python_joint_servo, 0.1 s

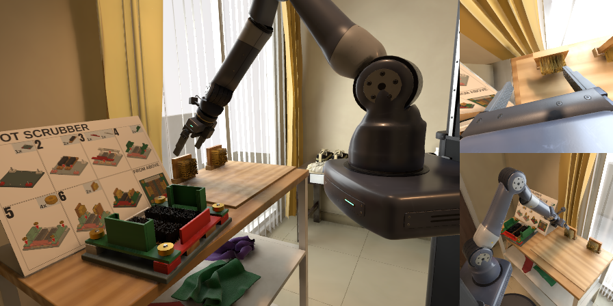R joints 41 46 90 37 8 136, 519 -371 144, 51 -33 -79, -54 -84 1, 106. Torso joints 536. Base. Camera 417 587 314, -4 -98 -20, -100 5 -6
arm.servo_j([0.712, 0.810, 1.567, 0.649, 0.136, 2.382])
arm.gripper.move(0.106)
torso.move(0.536)
base.move(0.000, 0.000, 0.000)

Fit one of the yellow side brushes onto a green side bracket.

arm.servo_j([0.756, 0.878, 1.469, 0.612, 0.134, 2.437])
